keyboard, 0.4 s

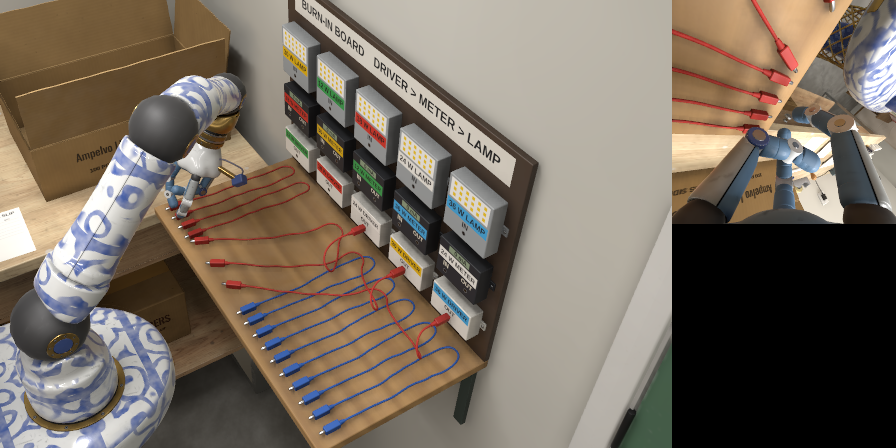R -283 999 1111, -38 89 -23, -76 -45 -47, 29, tips 0 28 102, 17 10 146, -17 10 147. Base. Camera 1053, 1 68 73, 100 -2 0

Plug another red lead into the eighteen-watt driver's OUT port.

> d10 f21 w6 x1
